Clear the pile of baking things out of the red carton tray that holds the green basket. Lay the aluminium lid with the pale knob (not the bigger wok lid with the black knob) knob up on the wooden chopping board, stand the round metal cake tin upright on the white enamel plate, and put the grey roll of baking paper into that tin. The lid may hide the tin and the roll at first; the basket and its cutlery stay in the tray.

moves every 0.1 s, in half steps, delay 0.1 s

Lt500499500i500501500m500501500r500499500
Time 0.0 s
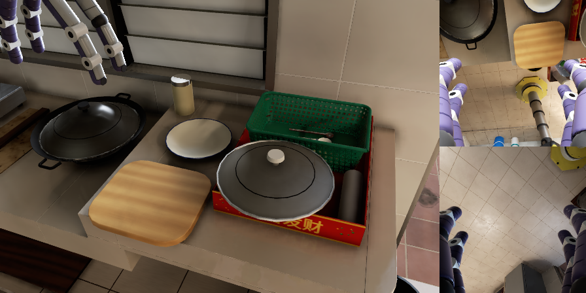C538 R555581038500600500468500595202t529383735i529616735m471616735r471384735e445517002 L416578421500600500589500454202t529617735i529383734m471383734r471617734e320521358

L514506496t500488500i500512500m500512500r500488500
L533514494i500512500m500512500
L557522489t500489500i500511500m500511500r500489500
L578530485501500498500t500494500i500511500m500511500r500489500
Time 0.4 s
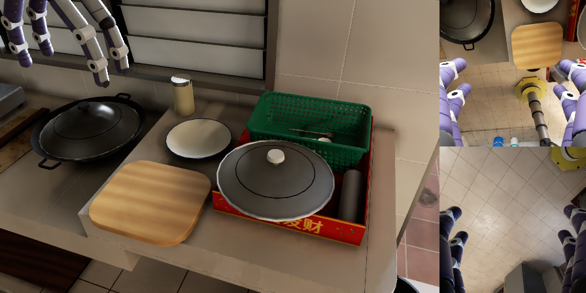C538 R555581038500600500468500595202t529383735i529616735m471616735r471384735e445516002 L420579420500600500589500454185t529606735i529395735m471395735r471605735e322521358

L592534481t500495500i500511500m500511500r500489500
L596536481502500497500t500495500i500511500m500511500r500489500
L598536482t500493500i500511500m500511500r500489500
L597536480503500495500t500492500i500511500m500511500r500489500
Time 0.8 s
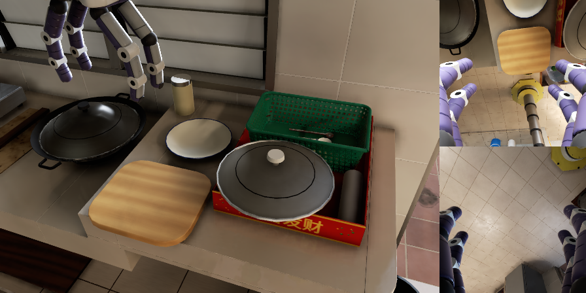C538 R555581038500600499468500595202t529383735i529616735m471616735r471384735e445516002 L440587416499600501589501454166t529598735i529407735m471407735r471593735e335518361

L596536481t500492500i500511500m500511500r500489500
L596534481502502492500t500492500i500511500m500511500r500489500e560492504
L596536481t500492500i500512500m500512500r500489500
L597536480t500491500i500512500m500512500r500488500
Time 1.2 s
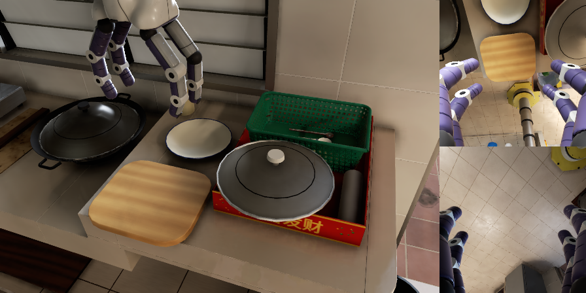C538 R555581038500600499468500595202t529383735i529616735m471616735r471384735e445516003 L461595412500600502588501453142t529588735i529420735m471420735r471580735e351515363

L596536481501500494500t500491500i500512500m500512500r500488500
L600536482502500492500t500490500i500511500m500511500r500488500
L599536481t500490500i500505500m500505500r500495500
L599536481t500490500i500504500m500504500r500496500e564524516
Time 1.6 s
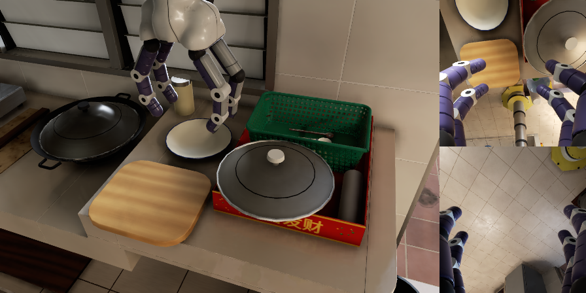C538 R555581038500600499468500595202t529383735i529616735m471616735r471384735e445516003 L482603408501600502589500453116t529576735i529434735m471434735r471565735e369514363

L596534481502500492500t500491500e562528517
L591536485t500501500i500502500m500502500r500497500e558532515
L583530483t500493499i500514498m500514498r500486498e554532515
L575526485503500495500t500495500i500501500m500501500r500499500e549524507
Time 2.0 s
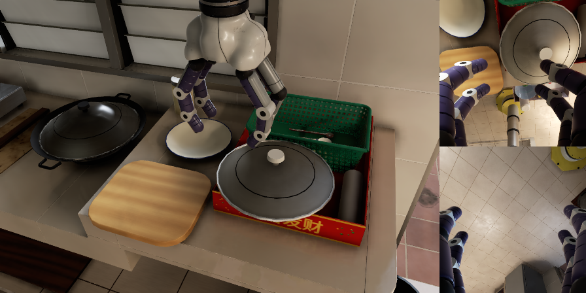C538 R555581038500600500468500595202t529383735i529616735m471616735r471384735e445516003 L502611404502600503589499454107t529569735i529437735m471437735r471563735e386519365

L563522490t500489499i500512499m500512499r500489499e540518502
L549518491t500499500i500493501m500493501r500507501e526526510
L531510495501500494500e508522514
Le494512510
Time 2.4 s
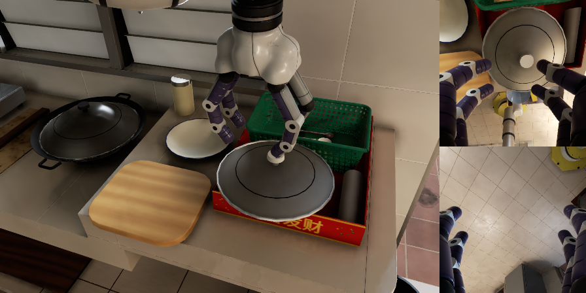C538 R556581038500600500468500595202t529383735i529616735m471616735r471384735e445516002 L515615401503600504589499454093t529561734i529443734m471443734r471557734e398524366

L502498501t500501500
hold
L500500500
hold
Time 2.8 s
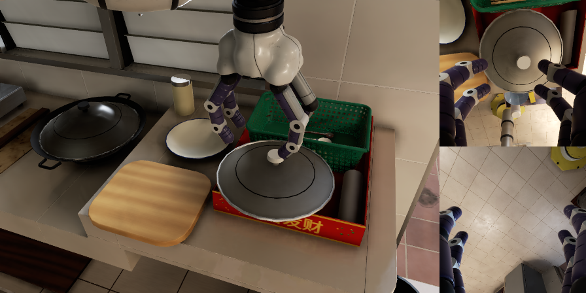C538 R555581038500600500468500595202t529383735i529616735m471616735r471384735e445517002 L516615401505600505589498454100t529563734i529437735m471437735r471562735e398525367

hold
hold
hold
L501504498t500499500i500501500m500501500r500499500
L509516492t500488500i500512500m500512500r500488500
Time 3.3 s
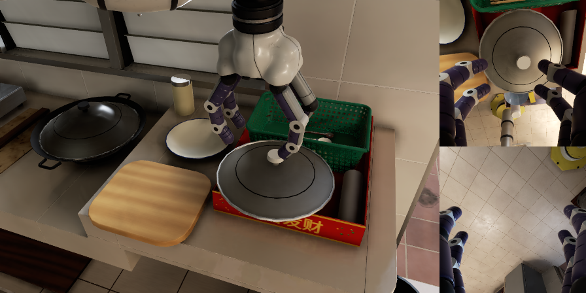C538 R555581038500600500468500595202t529383735i529616735m471616735r471384735e445517002 L516616401505600505589498454100t529563734i529437735m471437735r471562735e397526367

L519530483
L524540479t500488500i500512500m500512500r500488500
L523544481t500488500i500512500m500512500r500488500
L515542486t500488500i500512500m500512500r500488500
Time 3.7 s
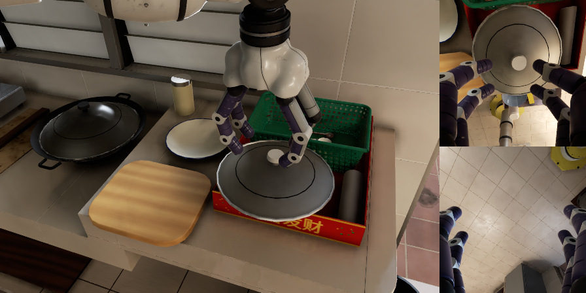C538 R556581038500600500468500595202t529383735i529616735m471616735r471384735e445516002 L519621398505600505589498454078t529551734i529448735m471448735r471552735e401526366

L509538492t500488500i500512500m500512500r500487500
L503528495t500488500i500512500m500512500r500487500
L501522498t500488500i500512500m500512500r500487500
L500512500t500488500i500513500m500513500r500487500
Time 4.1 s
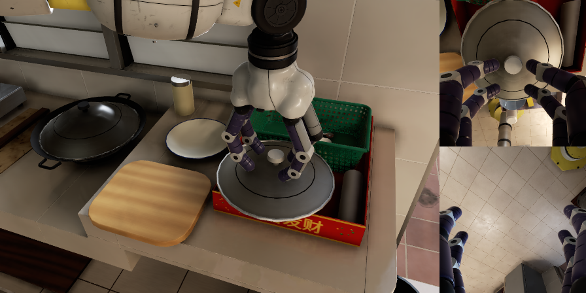C538 R556581038500600500468500595202t529383735i529616735m471616735r471384735e445516002 L521629396505600505589498454049t529536734i529462735m471462735r471537735e403528367

Lt500488500i500513500m500513500r500487500
Lt500499500i500502500m500508500r500494500
Lt500490496i500517494m500512495r500488495
Lt500479490i500532486m500524488r500476488
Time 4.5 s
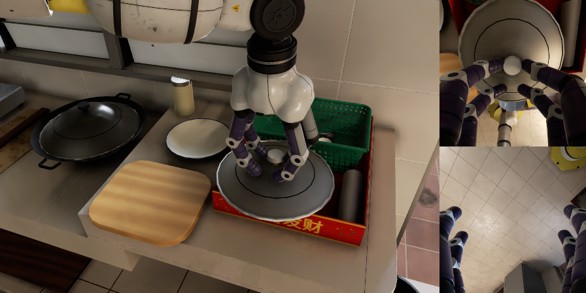C538 R555581038500600500468500595202t529383735i529616735m471616735r471384735e445517002 L521631396505600505589498454035t529529736i529469737m471477735r471522735e403529367

Lt500470486i500543479m500533482r500466481
Lm500525487r500475487
Lt500469487i500544480m500523489r500477489
hold
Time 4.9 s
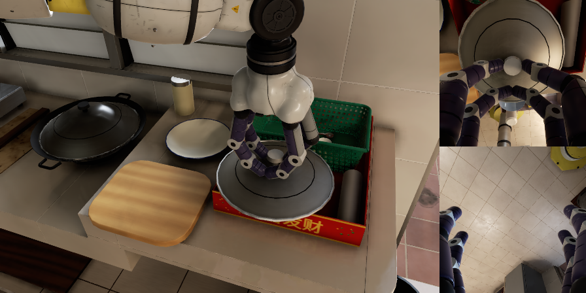C538 R555581038500600500468500595202t529383735i529616735m471616735r471384735e445517002 L521631396505600505589498454032t529528734i529471735m471490728r471509728e403529367

L500498500
L500490500
L500482500
L500474500
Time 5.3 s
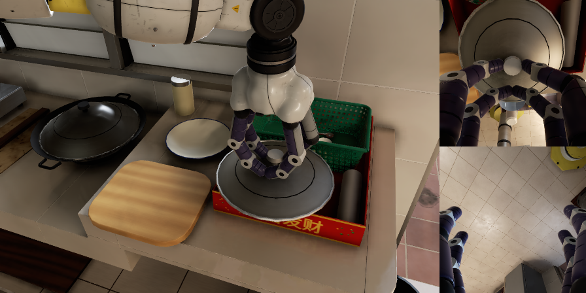C538 R556581038500600500468500595202t529383735i529616735m471616735r471384735e445517002 L521631396505600505589498454032t529528734i529471735m471490728r471509728e403529367

L500474500
L500482500
hold
hold
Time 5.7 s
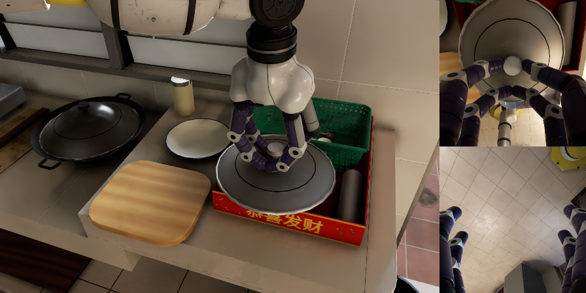C538 R555581038500600500468500595202t529383735i529616735m471616735r471384735e445517002 L521626396505600504589497454032t529528734i529471735m471490728r471509728e403527366

hold
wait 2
L501496498
hold
hold
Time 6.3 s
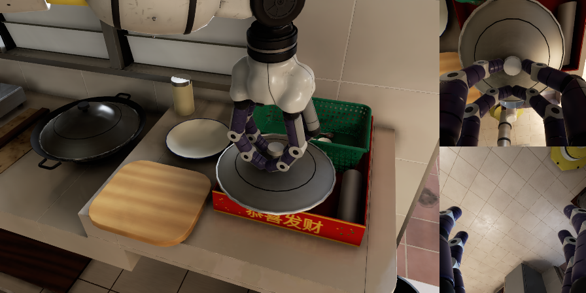C538 R555581038500600500468500595202t529383735i529616735m471616735r471384735e445517002 L521626396505600505589498454032t529528734i529471735m471490728r471509728e403527366

hold
L480480502
L457466503
L424464505
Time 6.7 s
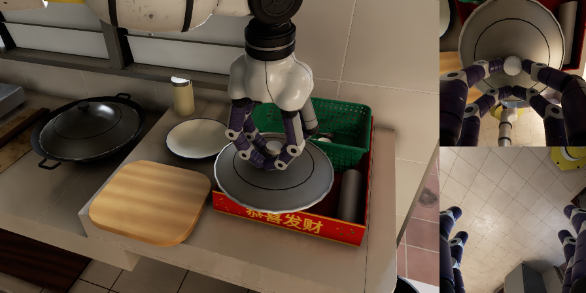C538 R556581038500600500468500595202t529383735i529616735m471616735r471384735e445517002 L519624396505600505589498454032t529528734i529471735m471490728r471509728e402527366

L400480505
L391496509
L390502506e391520530
L390502506
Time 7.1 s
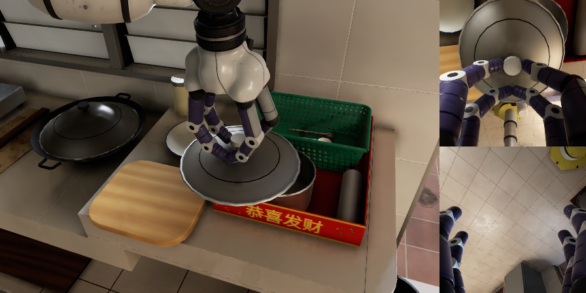C538 R555581038500600501468499595202t529383735i529616735m471616735r471384735e445517002 L498620397507600506589497454032t529528734i529471735m471490728r471509728e380525370

R500500500 L390502506
L392502507
L394504508
L403508509
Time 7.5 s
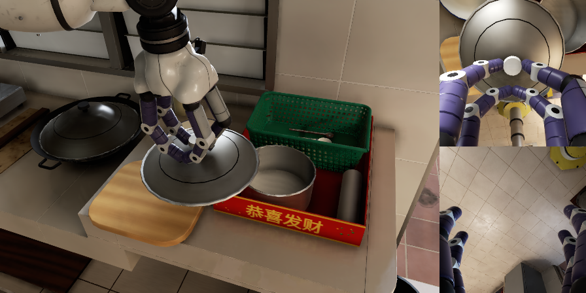C538 R556581038500600501468499595202t529383735i529616735m471616735r471384735e444517002 L475621399508600505588496454032t529528734i529471735m471490728r471509728e355532376

L414512506
L421518505
L428532505
L434546506e454522496
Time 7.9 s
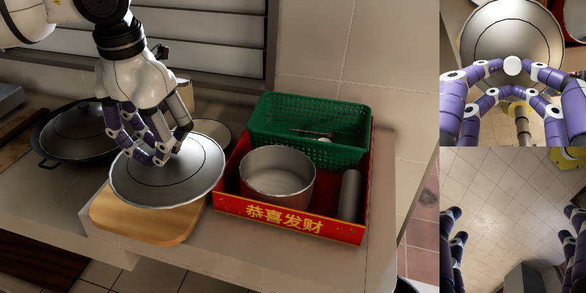C538 R555581038500600501468499595202t529383735i529616735m471616735r471384735e445517002 L457624400508600505588495454032t529528734i529471735m471490728r471509728e336545379

L444562505
L460570502
L477572500
L487566502
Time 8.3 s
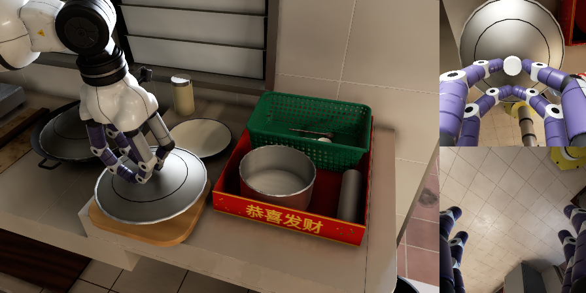C538 R555581038500600501468499595202t529383735i529616735m471616735r471384735e445517002 L447638400506600505589496454032t529528734i529471735m471490728r471509728e325553379

L496548500
L498534499
L500518500
hold
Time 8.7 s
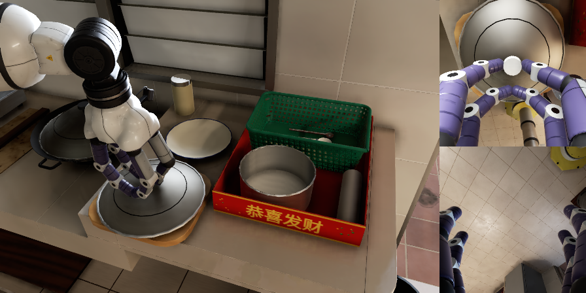C538 R556581038500600500468500595202t529383735i529616735m471616735r471384735e445516002 L446648401505600504589498454032t529528734i529471735m471490728r471509728e325557380

hold
L500502500
Lt500471488i500542481m500522489r500478489
Lt500486495i500521493m500511495r500489495
L500500500t500501500i500500501m500500501r500500501
Lt500502500i500498500m500498500r500502500
L500498500t500504500i500496500m500496500r500504500
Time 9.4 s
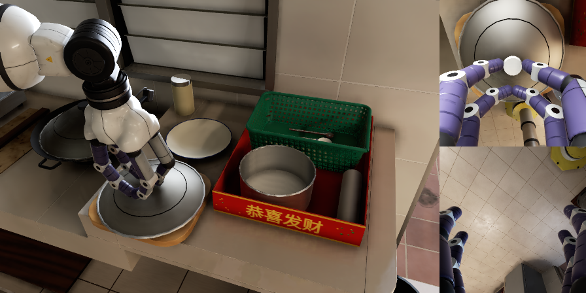C538 R556581038500600500468500595202t529383735i529616735m471616735r471384735e445516002 L446648401505600505589498454035t529530735i529469735m471489729r471510729e325557380

L504484500t500511500i500489499m500483502r500518502
L511464502t500525499i500476499m500468504r500533504
L524460502t500531500i500469500m500457505r500544505e524510511
L536470502499500502500t500535499i500464499m500454503r500546503e539534525
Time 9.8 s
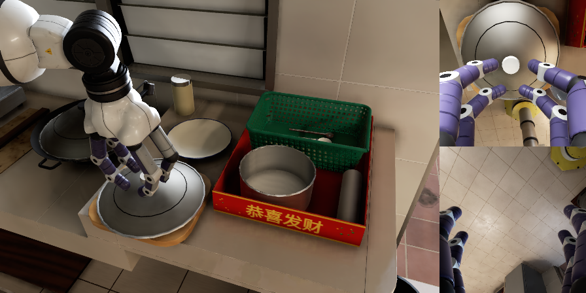C538 R555581038500600500468500595202t529383735i529616735m471616735r471384735e445516002 L447643401505600505589498454069t529548735i529454735m471467732r471533732e326556380

L543482506499498502500t500535500i500464500m500455502r500545502e545522521
L544486507499498502500t500533500i500463499m500457500r500543500e551484508
L548484505499498502500t500536500i500462500m500462500r500538500
L555488501500498500500t500523500i500476499m500472499r500528499
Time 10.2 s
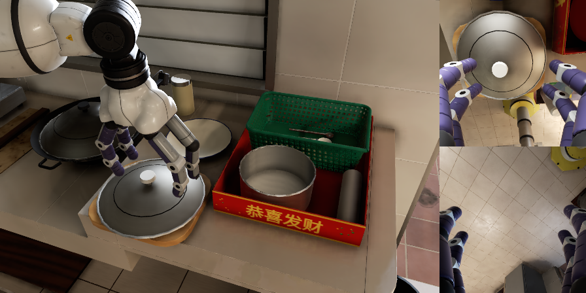C538 R555581038500600499468500595202t529383735i529616735m471616735r471384735e445516003 L456638402504600504589498455157t529591735i529409735m471411735r471588735e335558384

L560494504498496499500t500507500
L561496507t500502500
L569496508499498497500
L578498508499496497500
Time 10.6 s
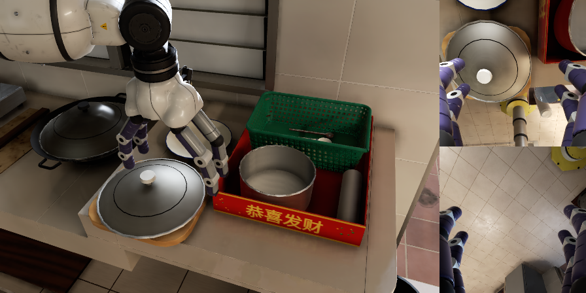C538 R555581038500600499468500595202t529383735i529616735m471616735r471384735e445516003 L469637403502600503590499457192t529608735i529391734m471391735r471609735e350546382

L587498509
L600498511501496498500
L607498511501496498500
L611498511499496497500
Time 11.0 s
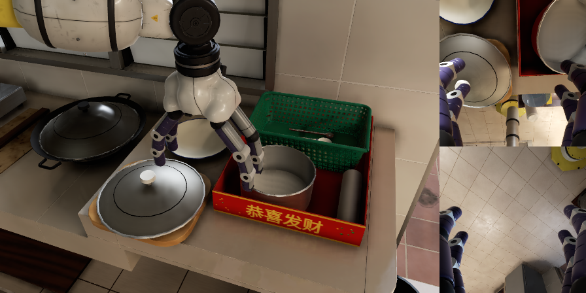C538 R555581038500600499468501595202t529383735i529616735m471616735r471384735e445516003 L489637404500600501591500460194t529610735i529390734m471390735r471610735e371537378

L610498510499494497500
L604500511
L602498510502496497500
L591498511502496497500e589516477
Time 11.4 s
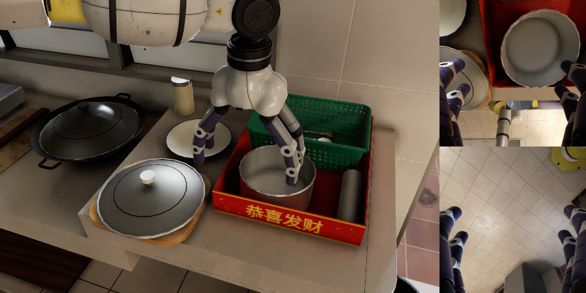C538 R556581038500600499468501595202t529383735i529616735m471616735r471384735e445516003 L512636406499600499593500462194t529610735i529390734m471390735r471610735e398535373

L576498509504496498500e573518482
L558500508504496498500e556514483
L543498506
L520500505
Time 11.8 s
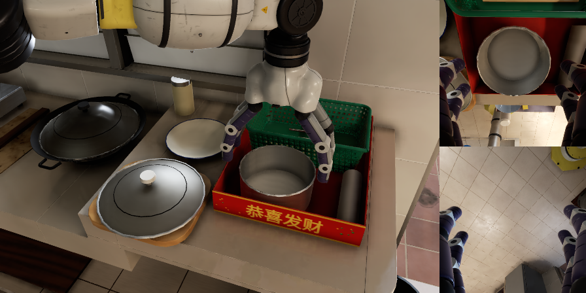C538 R556581038500600500468500595202t529383735i529616735m471616735r471384735e445516003 L527636407498600499594501465194t529610735i529390734m471390735r471610735e417540368

L505498503502500497500
hold
hold
hold
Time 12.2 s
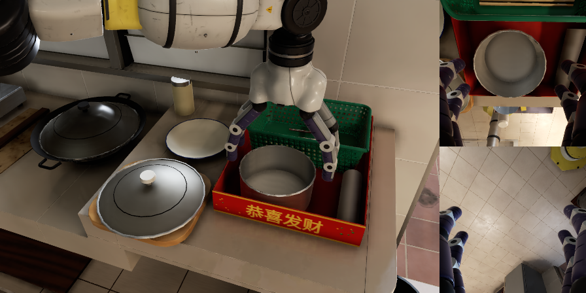C538 R555581038500600500468500595202t529383735i529616735m471616735r471384735e445516002 L529636408500600500594500465194t529610735i529390734m471390735r471610735e419540367

L500522504
L498542508
L498554508
L500546504
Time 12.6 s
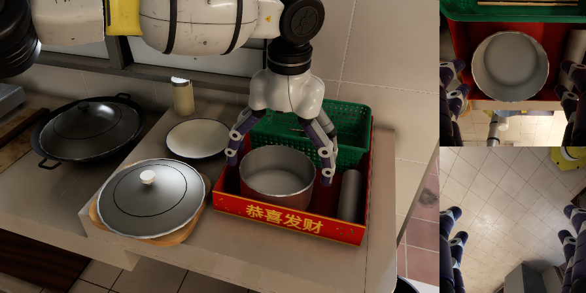C538 R555581038500600500468500595202t529383735i529616735m471616735r471384735e445516002 L528642409500600500594500465194t529610735i529390734m471390735r471610735e419541368

L500528500
hold
L500498500
hold
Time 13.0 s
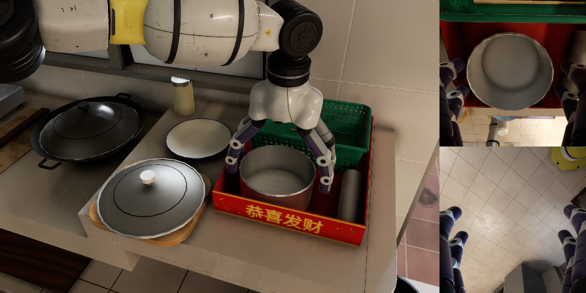C538 R556581038500600500468500595202t529383735i529616735m471616735r471384735e445516002 L529647409500600500594500465194t529610735i529390734m471390735r471610735e420544369

L499502502t500493500i500507500m500506500r500494500
L499510502t500487500i500513500m500512500r500488500
L500518500i500513500m500512500r500488500
L500514500t500493500i500512500m500511500r500489500
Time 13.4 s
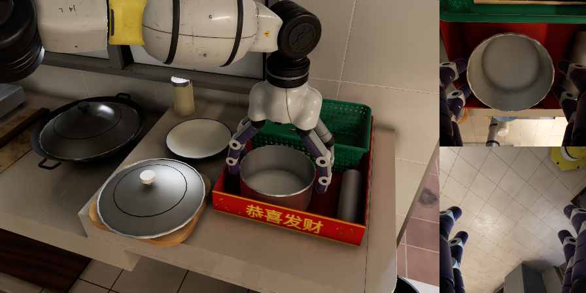C538 R555581038500600500468500595202t529383735i529616735m471616735r471384735e445516002 L528648409500600500594500465175t529600735i529399734m471399735r471601735e419544369

Lt500496500i500498501m500497500r500489500
Lt500496500r500501500
Lt500502501i500511502m500509502r500492502
Lt500491503i500532502m500531503r500476503
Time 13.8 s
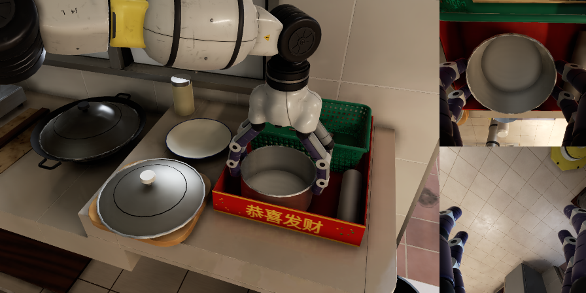C538 R555581038500600500468500595202t529383735i529616735m471616735r471384735e445516002 L528649409500600500594500465169t529594735i529399735m471398735r471595735e420544369

R500500500 L500498500t500477502i500551499m500550500r500456500
L500490500t500471501i500551498m500550499r500448499
L500482500t500471501r500447499
L500474500i500548499
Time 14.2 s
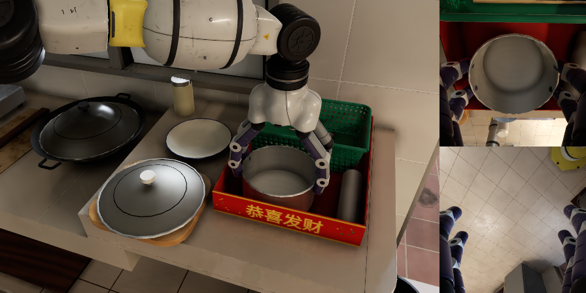C538 R556581038500600500468500595202t529383735i529616735m471616735r471384735e445516002 L528648409500600500594500465161t530595736i529408735m471407735r471596735e419544369

L501474498r500448500
L501482498
hold
L500498500
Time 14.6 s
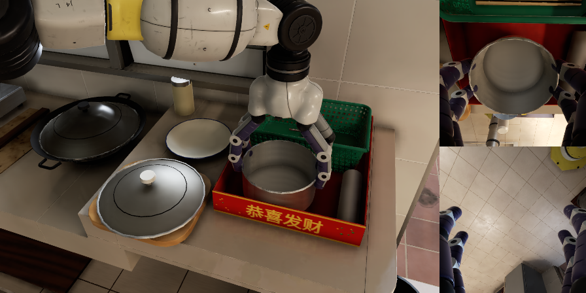C538 R555581038500600500468500595202t529383735i529616735m471616735r471384735e445516002 L528644409500600500594500465154t531591736i529412735m471407735r471596735e419542368

hold
L500494500
L500470500
L500440500
L496410502
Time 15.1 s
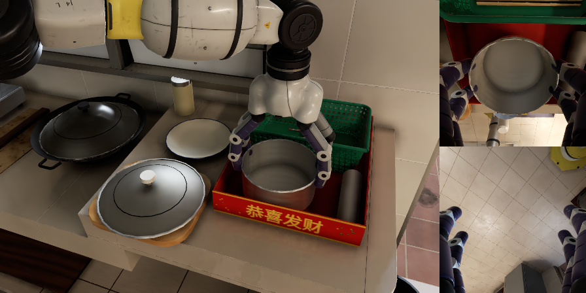C538 R556581038500600500468500595202t529383735i529616735m471616735r471384735e445517002 L528642409500600500594500465154t531591736i529412735m471407735r471596735e419542368

L491398511
L475402527
L460418546e482490503
L444446565
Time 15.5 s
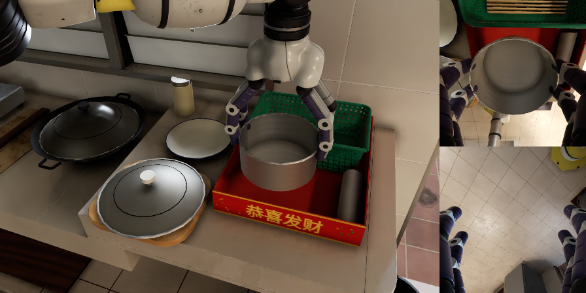C538 R556581038500600500468500595202t529383735i529616735m471616735r471384735e445516002 L526622412501600500594499465154t531591736i529412735m471407735r471596735e417536365

L434472575t498476501i501543499m501548499r501448500
L429492579
L427502583499500502500
L428508581
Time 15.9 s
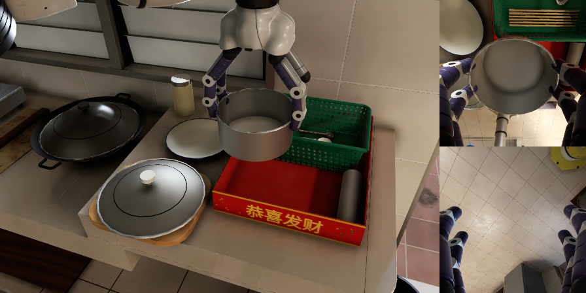C538 R556581038500600500468500595202t529383735i529616735m471616735r471384735e445517002 L513615427501600499594499465154t531591736i529412735m471407735r471596735e410537370

L428510581
L428508581501498503500
L431506580
L431514580
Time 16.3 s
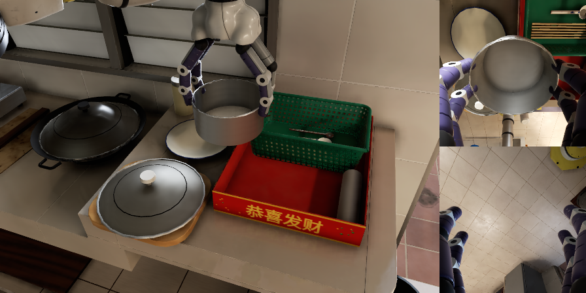C538 R555581038500600500468500595202t529383735i529616735m471616735r471384735e445517002 L495617446500600498594499465154t531591736i529412735m471407735r471596735e403543375

L433526577i501543499m501548499r501448500
L440546569i501543499m501548499r501448500
L450564559i501543499m501548499r501448500
L464576542i501543499m501548499r501448500e480538523
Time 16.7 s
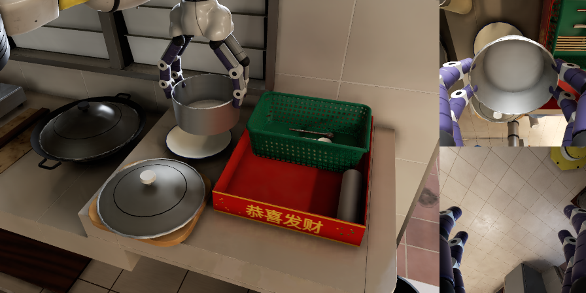C538 R555581038500600500468500595202t529383735i529616735m471616735r471384735e445517002 L483622460500600497594499465154t531591736i529412735m471407735r471596735e401548379

L480576523i501543499m501548499r501448500
L492568509i501543499m501548499r501448500
L498556503i502543499m502548499r502448500
L500540500t498477501i502543499m502549499r502448500
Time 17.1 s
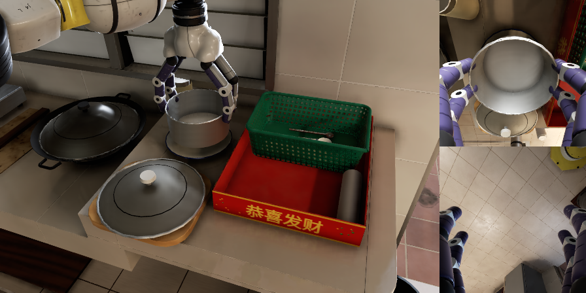C538 R555581038500600500468500595202t529383735i529616735m471616735r471384735e445517002 L477639467499600498594500465154t531591736i529412735m471407735r471596735e397555383

L498526499i502543499m502548499r502448500
L500512500i502543499m502548499r502448500
Li502543499m502549499r502448500
Li502543499m502549499r502448500
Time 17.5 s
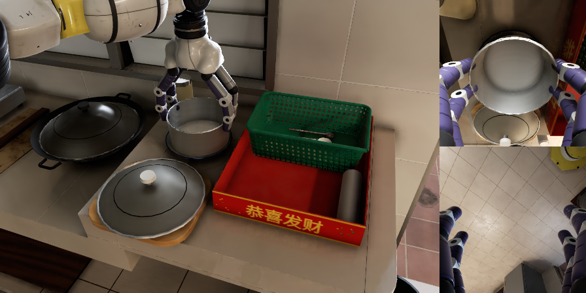C538 R555581038500600500468500595202t529383735i529616735m471616735r471384735e445516002 L477645467500600499594500465154t530591736i529412735m471407735r471596735e396557384

Li502543499m502549499r502448500
R500500500 L501504498t498482501i501533500m501537501r501460501
Lt499494501i500511501m500512502r500487502
L503502499t500501500i500499500m500499500r500501500
L503500499t500503500i500497500m500497500r500503500
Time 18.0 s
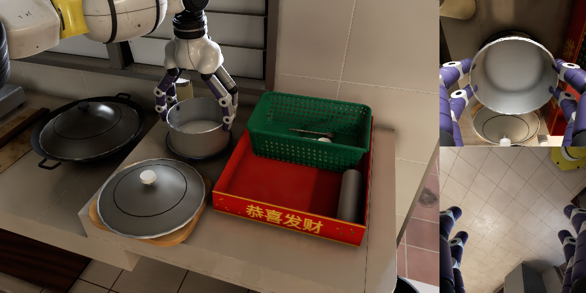C538 R555581038500600500468500595202t529383735i529616735m471616735r471384735e445516002 L477645467500600498594499465155t530592736i529412735m471407735r471597735e395557384

L501496498t500505500i500495500m500496500r500505500
L500484500t500518499i500479500m500483500r500517500
L500468500t499516499i500478499m500483500r500514500
L500454500i500486499m500490499r500506500
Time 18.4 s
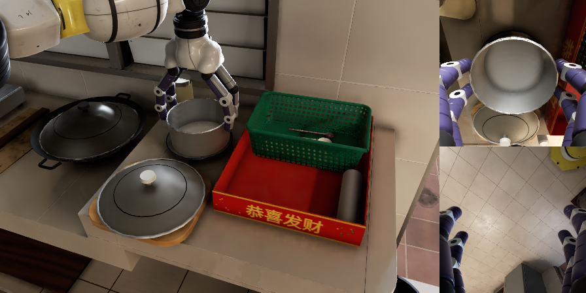C538 R556581038500600500468500595202t529383735i529616735m471616735r471384735e445516002 L477644467500600499594500465170t530599736i529403736m471399735r471604735e396556383

L500452500t499503499i500498499m500500499r500497500
R498500499 L500468500t500500499
Li500501500m500501500
Lt500499500
